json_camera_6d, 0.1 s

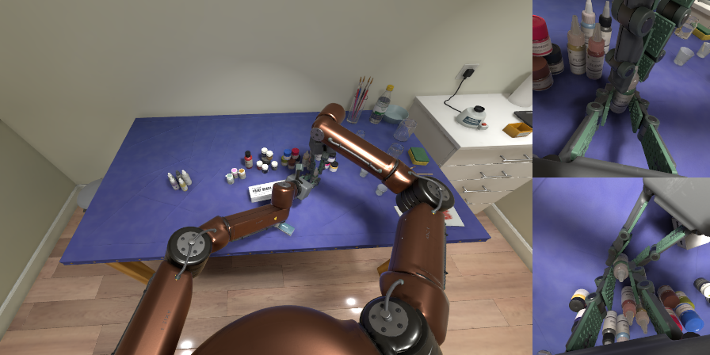R 214 -33 913, 0 62 78, -99 10 -8, 23. L 210 5 953, 57 -20 79, 75 52 -41, 28. Camera 781, 0 -62 -78
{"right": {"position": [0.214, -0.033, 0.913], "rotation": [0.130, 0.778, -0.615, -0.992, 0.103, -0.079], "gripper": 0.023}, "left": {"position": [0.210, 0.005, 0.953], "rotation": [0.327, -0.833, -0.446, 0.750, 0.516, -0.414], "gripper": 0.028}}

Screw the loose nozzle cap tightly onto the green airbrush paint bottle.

{"right": {"position": [0.214, -0.032, 0.915], "rotation": [-0.432, 0.707, -0.560, -0.902, -0.337, 0.270], "gripper": 0.017}, "left": {"position": [0.210, 0.005, 0.954], "rotation": [0.329, -0.833, -0.445, 0.749, 0.517, -0.414], "gripper": 0.022}}
